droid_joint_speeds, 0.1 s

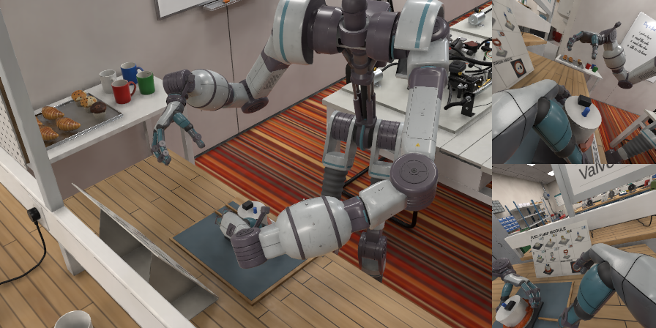R joints -8 30 45 135 71 -69 41, 452 -424 206, 34 68 -65, 89 -45 0, 103, tips 21 -4 153, 30 120 154, 6 119 154. L joints 84 13 -87 67 132 -82 -32, 552 -144 76, -81 6 -58, 8 100 0, 119, tips 22 20 148, 30 -140 148, 6 -136 151. Torso joints 513. Camera 1674 485 1175, -72 -40 -57, -45 89 -7

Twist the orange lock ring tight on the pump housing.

[0.00, 0.00, 0.00, 0.01, 0.00, 0.00, 0.00, 0.13, 0.000, 0.000, 0.000, 0.000, 0.000, 0.000, 0.000, 0.000, 0.000, -0.11, 0.36, 0.10, 0.49, -0.07, 0.66, 0.43, 0.00, 0.000, 0.000, 0.000, 0.000, 0.000, 0.000, 0.000, 0.000, 0.000, 0.000]
